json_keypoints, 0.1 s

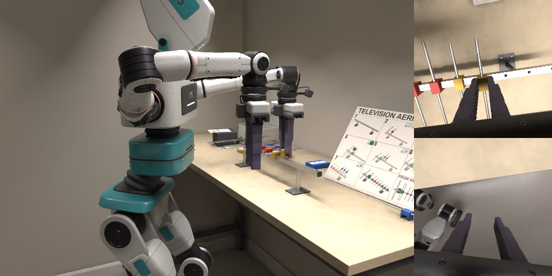R 400 -299 180, 0 0 -100, 35 -94 0, 46. L 479 48 134, 0 0 -100, 60 -80 0, 19. Base. Camera 496 -1262 452, -22 95 -21, 97 22 -1
{"right": {"points": [400.2, -299.6, 299.5, 388.3, -268.5, 179.6, 411.4, -330.2, 179.4]}, "left": {"points": [479.0, 48.7, 254.2, 490.9, 32.8, 134.3, 467.7, 63.9, 134.2]}, "base": [0.0, 0.0, 0.000]}

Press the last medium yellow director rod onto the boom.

{"left": {"points": [478.5, 48.2, 252.2, 485.2, 40.3, 132.3, 473.2, 56.3, 132.2]}}
